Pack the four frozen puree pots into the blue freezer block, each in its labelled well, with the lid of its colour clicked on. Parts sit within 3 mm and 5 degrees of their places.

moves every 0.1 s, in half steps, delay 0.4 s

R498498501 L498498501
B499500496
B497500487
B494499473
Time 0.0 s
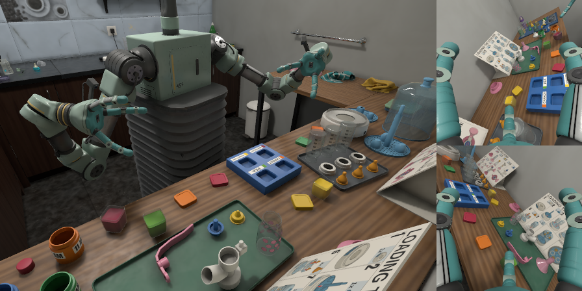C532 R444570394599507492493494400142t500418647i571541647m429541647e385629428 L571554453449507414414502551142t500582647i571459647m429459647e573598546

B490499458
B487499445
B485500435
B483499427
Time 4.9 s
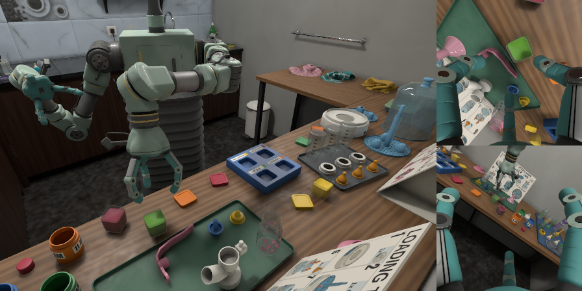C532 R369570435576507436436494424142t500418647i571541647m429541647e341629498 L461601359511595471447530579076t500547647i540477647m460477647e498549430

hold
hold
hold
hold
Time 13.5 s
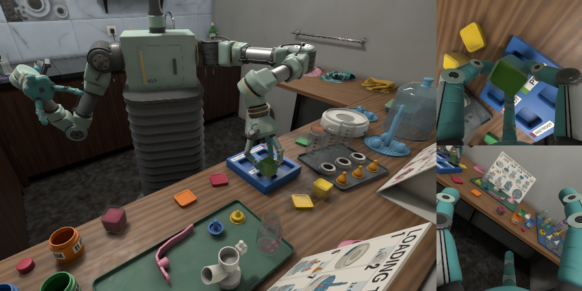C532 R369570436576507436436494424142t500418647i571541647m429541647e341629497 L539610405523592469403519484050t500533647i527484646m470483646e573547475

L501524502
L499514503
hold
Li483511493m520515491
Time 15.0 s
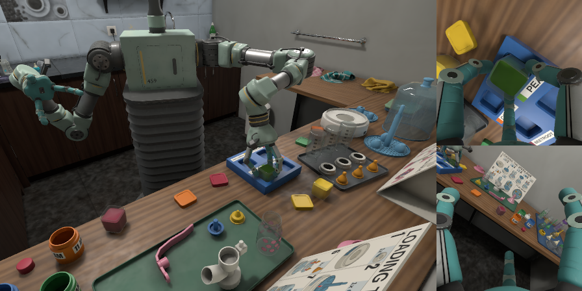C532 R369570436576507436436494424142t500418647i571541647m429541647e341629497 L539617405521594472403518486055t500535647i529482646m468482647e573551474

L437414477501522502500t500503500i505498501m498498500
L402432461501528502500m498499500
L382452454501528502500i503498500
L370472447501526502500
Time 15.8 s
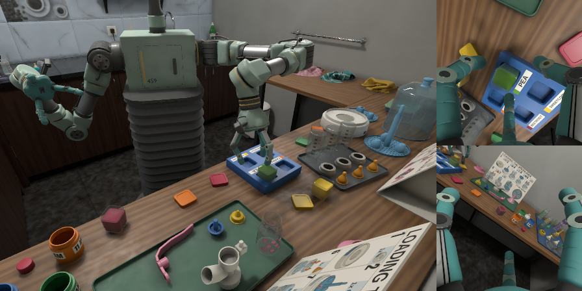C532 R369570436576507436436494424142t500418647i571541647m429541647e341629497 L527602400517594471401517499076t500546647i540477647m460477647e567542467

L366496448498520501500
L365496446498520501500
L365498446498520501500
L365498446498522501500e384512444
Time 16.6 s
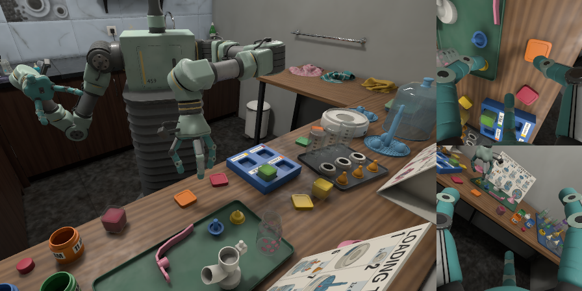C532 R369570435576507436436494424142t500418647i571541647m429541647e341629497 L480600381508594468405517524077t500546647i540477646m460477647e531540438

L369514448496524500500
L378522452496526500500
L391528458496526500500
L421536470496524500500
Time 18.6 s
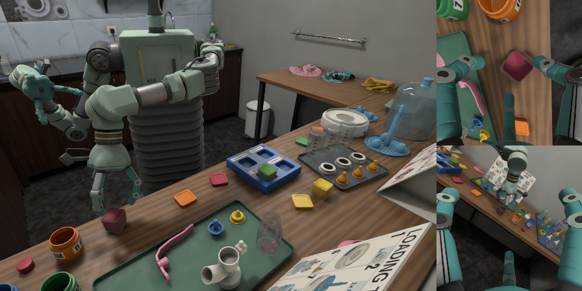C532 R369570436576507436436494424142t500418647i571541647m429541647e341629497 L433610362496593463418518554077t500546647i540477646m460477647e489551430

hold
L498518504499508498500
L494538506499516498500
L494554506
L498554504497510499500
L501544502
L501532502
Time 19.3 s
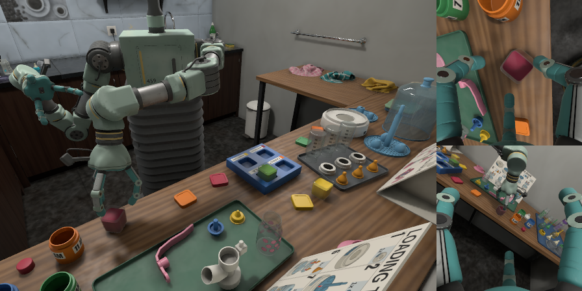C532 R369570436576507436436494424142t500418647i571541647m429541647e341629497 L433612362496593463419519556077t500546647i540477646m460477647e489552430

L501516502
hold
L502500503
hold
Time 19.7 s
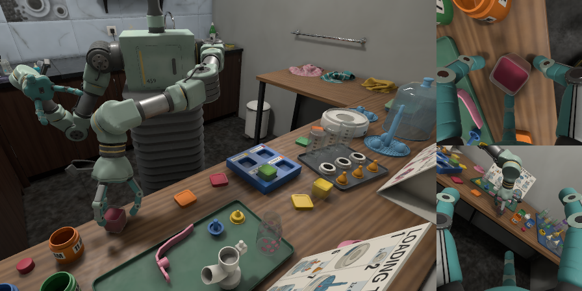C532 R369570435576507436436494424142t500418647i571541647m429541647e341629497 L433620362495592462422520559077t500546647i540477646m460477647e489556430

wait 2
Lt500492500i493504500m507504500
Lt500488500i490506500m510506500
Lt500488500i490506500m510506500
Lt500488500i490506500m511506500
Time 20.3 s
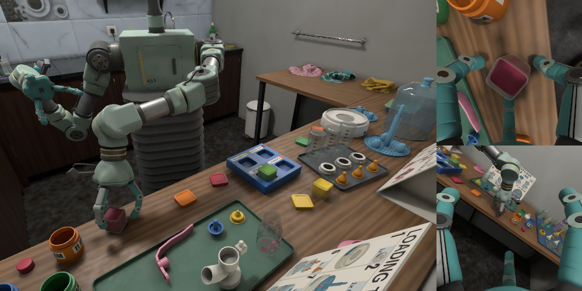C532 R369570436576507436436494424142t500418647i571541647m429541647e341629497 L433622362494592462422520559077t500546647i540477646m460477647e489558430

Lt500497499i497502499m504502499
Lt500493497i491506496m510506496
Lt500487495i483510493m518511492
Lt500484494i481511492m520512491
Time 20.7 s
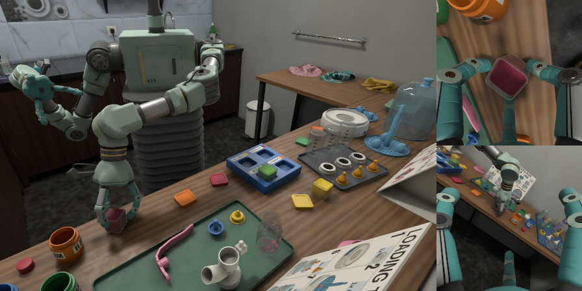C532 R369570436576507436436494424142t500418647i571541647m429541647e341629497 L433622362494592462422520559054t500534647i530482647m469482647e489558430

L504480507500498500500i482509494
L512452512503492501500m518512493
L533432524503484501500
L565430545503478501500t500485495e573452498
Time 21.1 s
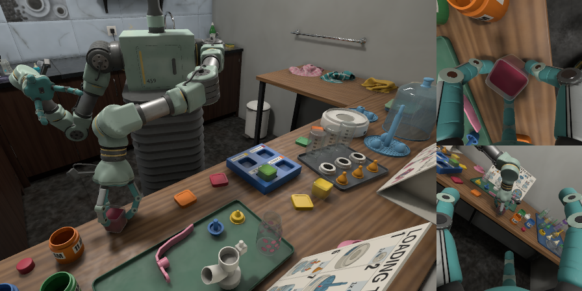C532 R369570435576507436436494424142t500418647i571541647m429541647e341629497 L433622362494592462422520559050t500534646i528484645m471483646e489558430

L593442565503474501500e607458503
L615456578503474501500e628466512
L620470584503474501500
L624478586502476499500
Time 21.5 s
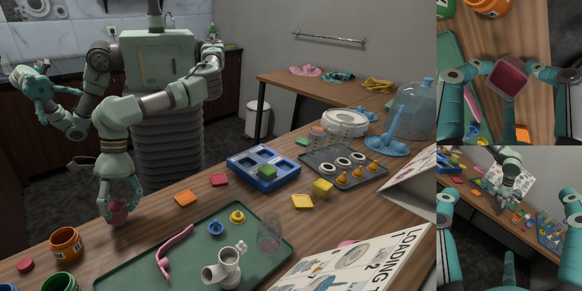C532 R369570435576507436436494423142t500418647i571541647m429541647e341629497 L435615364496593463419519556050t500533646i528484645m471483646e491554430

L623486587502478499500m519513492
L624488586502478499500
L624490586502480499500
L624492586502478499500
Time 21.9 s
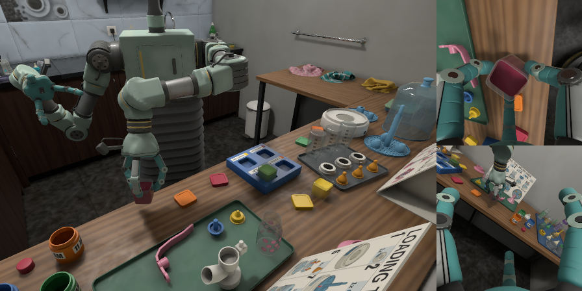C532 R369570436576507436436494423142t500418647i571541647m429541647e341629497 L452608375501593464412518544050t500533646i527484645m471483646e511548431

L623492585502480499500e610496560
L623494585502480499500
L623496585502480499500
L623498585502480499500
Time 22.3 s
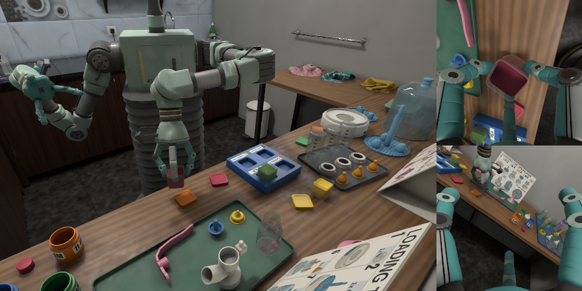C532 R369570436576507436436494423142t500418647i571541647m429541647e341629498 L475607390506593464407518532050t500533646i527484645m471483646e535543440

L623498585500480500500
L621498586500480500500
L621498586500480500500
L621500586499480498500
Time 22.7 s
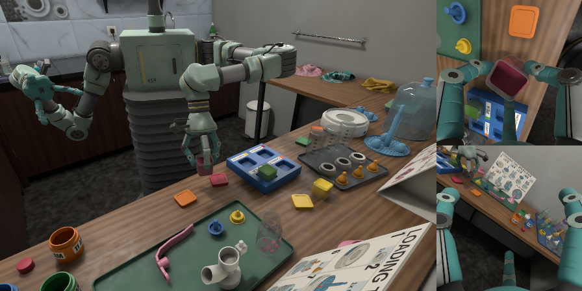C532 R369570436576507436436494423142t500418647i571541647m429541647e341629498 L495606404510593466404518521050t500533646i527484645m471483646e553543451

L623500585499478498500i485510494m518514492
L621502586499478498500
L618504583499476498500
L609508577499476498500
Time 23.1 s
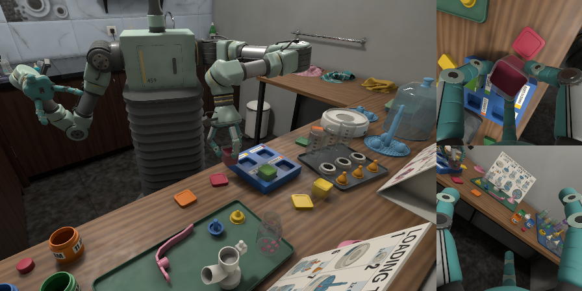C532 R369570436576507436436494423142t500418647i571541647m429541647e341629498 L514606417514593467402518510050t500533646i527484645m471483646e569543468

L593512565499474498500
L572518550497474499500
L547518535498480497500
L523512519499488498500
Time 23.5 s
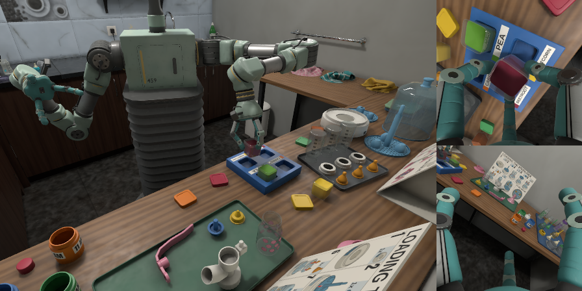C532 R369570436576507436436494423142t500418647i571541647m429541647e341629498 L532607429518593468402519499050t500533646i527484645m470484646e578544484

hold
L502498503
hold
hold
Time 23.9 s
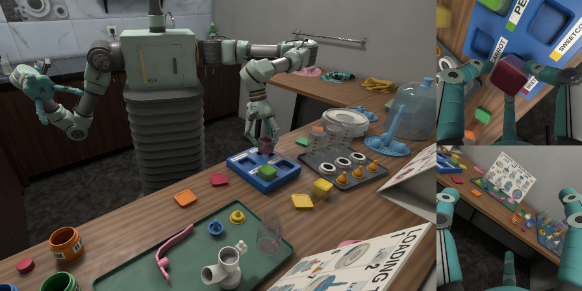C532 R369570436576507436436494423142t500418647i571541647m429541647e341629498 L544610437523592469403520486050t500533646i527484645m470484646e583547500

hold
hold
L497498499
hold
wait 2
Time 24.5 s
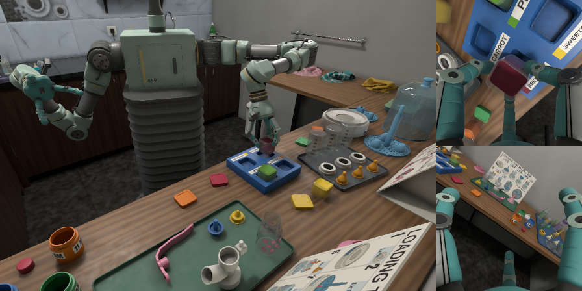C532 R369570436576507436436494424142t500418647i571541647m429541647e341629498 L544611437523592470403520485050t500533646i527484645m470484646e583547500

L498496501
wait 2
L497506502503498501500i485509495m518515492
L497516502504498502500
L497530502
L499534503503500501500
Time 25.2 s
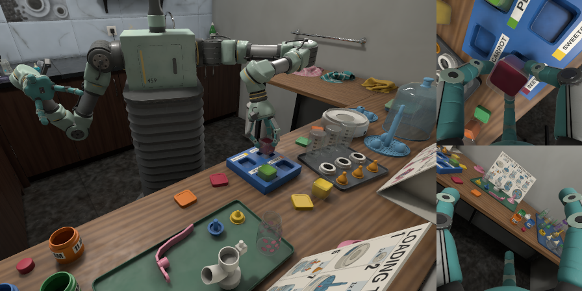C532 R369570436576507436436494424142t500418647i571541647m429541647e341629498 L544611437523592470403520485050t500533646i527484645m470484646e583547500

L499532503
L499524503
hold
hold
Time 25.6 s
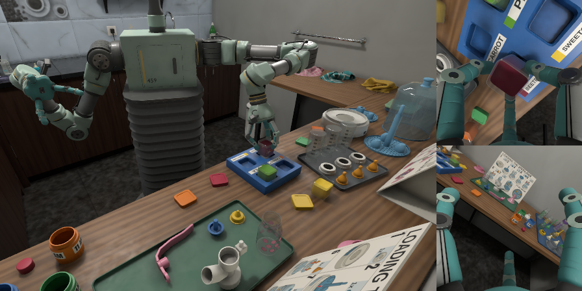C532 R369570436576507436436494424142t500418647i571541647m429541647e341629498 L543614437523593471403519485050t500534646i527484645m470484646e583548499

L501502502
Li487510495
L501502502500500500500
hold
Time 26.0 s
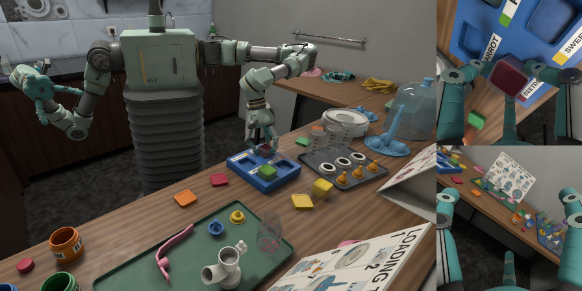C532 R369570436576507436436494424142t500418647i571541647m429541647e341629498 L543618437523593472403519485050t500533646i527484645m470484646e583550498

hold
L501500502t500492498i493505498m510507497
L501498502t500499500i499500500m501500500
Lt500502500i501499500m499500500
Lt500503500i502499500m497499500
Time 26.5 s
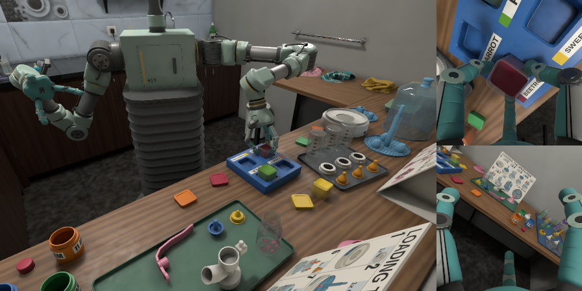C532 R369570436576507436436494424142t500418647i571541647m429541647e341629498 L543618437522593471403519485050t500533646i527484645m470484646e583550498

L498498501t500504500i503499500m497499500
L499492503t500507500i507496500m494497500
L499466503t500509500m493496500
L503436505500498500500t500509501i505497500
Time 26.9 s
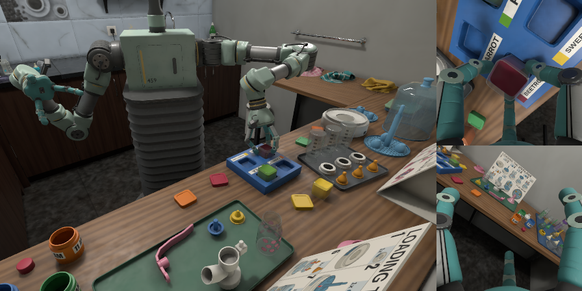C532 R369570436576507436436494424142t500418647i571541647m429541647e341629498 L543617437522593472403519485053t500535646i529483646m469483646e583550498

L524414521501488502500t500503501m498498501
L551410542501476502500t500503501i505498501m497498501
L582430563501468502500
L601452579501466502500t500501500i503498500
